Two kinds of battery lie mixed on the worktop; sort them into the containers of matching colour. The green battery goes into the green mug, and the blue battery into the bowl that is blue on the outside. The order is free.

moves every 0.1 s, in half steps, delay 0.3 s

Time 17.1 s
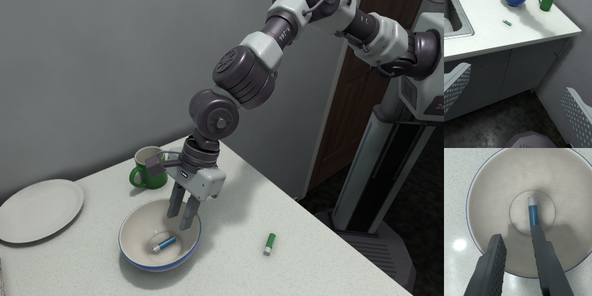C539 R477615333469591472430498571028e539524398 L657564353413549498498499600104e771560349

R616518518506476499500e505480523
R616522516504476499500e502490518
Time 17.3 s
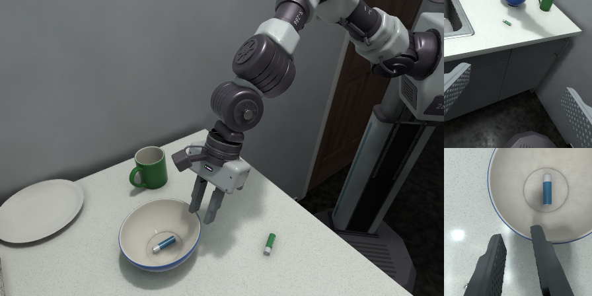C539 R491613335473592471423497563028e541518402 L657564353413549498498499600104e771560349

R610526515504476499500
R591530513504478499500
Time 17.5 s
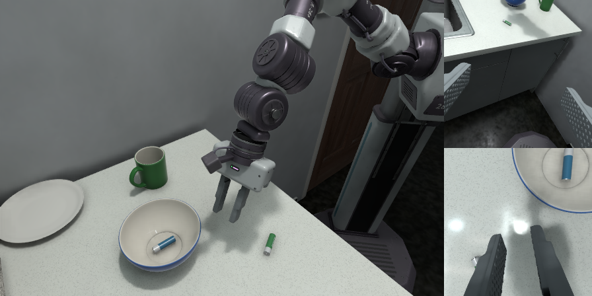C539 R500614336474592471419496558028e543513406 L657564353413549498498499600104e771560349

R566534510504484499500
R536524506
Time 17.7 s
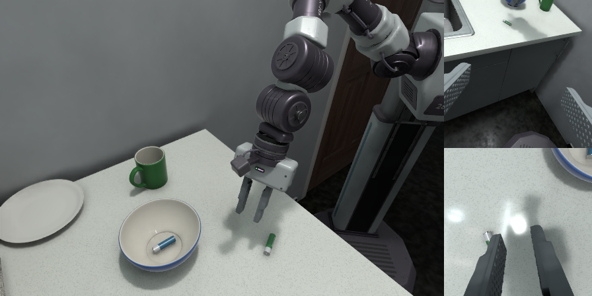C539 R514617338478593470413495549028e543512408 L657564353413549498498499600104e771560349

hold
hold
